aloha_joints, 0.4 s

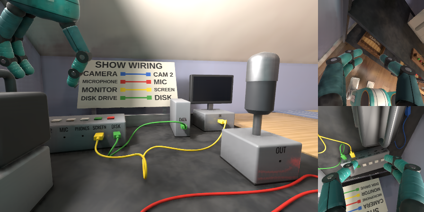R joints 146 44 -90 108 93 -71 19, 487 59 964, 39 15 -91, 17 96 23, 61, tips 0 -40 146, 12 38 147, -12 38 147. L joints -24 27 -16 126 -6 -24 147, 237 236 547, 68 -18 -72, 23 -87 44, 40, tips 0 29 145, 12 -28 146, -12 -28 146. Torso joints 355. Base. Camera 178 -33 938, 93 -35 -12, -35 -94 0
[-0.416, 0.474, -0.278, 2.207, -0.109, -0.426, 2.569, 0.32, 0.000, 0.029, 0.145, 0.012, -0.028, 0.146, -0.012, -0.028, 0.146, 2.546, 0.765, -1.576, 1.883, 1.628, -1.241, 0.338, 0.48, 0.000, -0.040, 0.146, 0.012, 0.038, 0.147, -0.012, 0.038, 0.147, 0.355, 0.000, 0.000, 0.000]

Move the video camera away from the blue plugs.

[-0.415, 0.473, -0.279, 2.204, -0.109, -0.426, 2.569, 0.32, 0.000, 0.029, 0.145, 0.012, -0.027, 0.146, -0.012, -0.028, 0.147, 2.670, 0.540, -1.540, 1.846, 1.781, -1.387, 0.487, 0.81, 0.000, -0.061, 0.146, 0.012, 0.059, 0.147, -0.012, 0.059, 0.147, 0.356, 0.000, 0.000, 0.000]
